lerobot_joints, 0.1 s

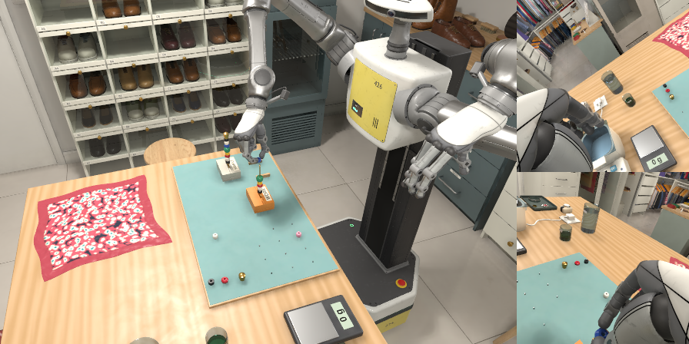R joints 130 42 -132 121 28 -14 141, 555 73 177, -15 31 -94, 91 41 -1, 3, tips 17 36 123, 19 64 124, 7 48 70, -11 46 61. L joints -24 97 74 112 103 -99 26, 399 546 416, 0 0 -100, -100 0 0, 104, tips 9 10 133, 25 -112 135, 6 -113 135, -11 -113 131. Torso joints 686. Base. Camera 933 949 888, -31 -72 -62, -92 40 -1
{"right_j1.pos": 129.9, "right_j2.pos": 41.6, "right_j3.pos": -132.2, "right_j4.pos": 120.9, "right_j5.pos": 28.4, "right_j6.pos": -13.8, "right_j7.pos": 140.8, "right_grip.pos": 3, "right_thumb_x.pos": 17.3, "right_thumb_y.pos": 36.4, "right_thumb_z.pos": 122.7, "right_index_x.pos": 18.9, "right_index_y.pos": 64.0, "right_index_z.pos": 124.2, "right_middle_x.pos": 6.9, "right_middle_y.pos": 47.7, "right_middle_z.pos": 69.5, "right_ring_x.pos": -10.6, "right_ring_y.pos": 45.8, "right_ring_z.pos": 61.4, "left_j1.pos": -24.1, "left_j2.pos": 97.3, "left_j3.pos": 74.0, "left_j4.pos": 112.0, "left_j5.pos": 103.4, "left_j6.pos": -98.9, "left_j7.pos": 25.8, "left_grip.pos": 100, "left_thumb_x.pos": 8.8, "left_thumb_y.pos": 9.9, "left_thumb_z.pos": 133.1, "left_index_x.pos": 24.9, "left_index_y.pos": -112.5, "left_index_z.pos": 134.8, "left_middle_x.pos": 6.5, "left_middle_y.pos": -112.6, "left_middle_z.pos": 135.3, "left_ring_x.pos": -11.4, "left_ring_y.pos": -113.3, "left_ring_z.pos": 131.3, "t1.pos": 686.0, "forward.pos": 0.0, "left.pos": 0.0, "turn_left.pos": 0.0}

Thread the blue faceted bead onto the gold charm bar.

{"right_j1.pos": 129.6, "right_j2.pos": 40.9, "right_j3.pos": -131.4, "right_j4.pos": 121.0, "right_j5.pos": 28.6, "right_j6.pos": -14.7, "right_j7.pos": 141.1, "right_grip.pos": 0, "right_thumb_x.pos": 18.2, "right_thumb_y.pos": 42.7, "right_thumb_z.pos": 120.7, "right_index_x.pos": 19.9, "right_index_y.pos": 57.4, "right_index_z.pos": 121.3, "right_middle_x.pos": 6.9, "right_middle_y.pos": 47.8, "right_middle_z.pos": 69.6, "right_ring_x.pos": -10.5, "right_ring_y.pos": 45.0, "right_ring_z.pos": 62.0, "left_j1.pos": -24.1, "left_j2.pos": 97.3, "left_j3.pos": 74.1, "left_j4.pos": 112.1, "left_j5.pos": 103.5, "left_j6.pos": -98.9, "left_j7.pos": 25.9, "left_grip.pos": 100, "left_thumb_x.pos": 8.8, "left_thumb_y.pos": 9.9, "left_thumb_z.pos": 133.1, "left_index_x.pos": 24.9, "left_index_y.pos": -112.5, "left_index_z.pos": 134.8, "left_middle_x.pos": 6.5, "left_middle_y.pos": -112.6, "left_middle_z.pos": 135.3, "left_ring_x.pos": -11.4, "left_ring_y.pos": -113.3, "left_ring_z.pos": 131.3, "t1.pos": 686.1, "forward.pos": -0.1, "left.pos": -0.1, "turn_left.pos": 0.0}
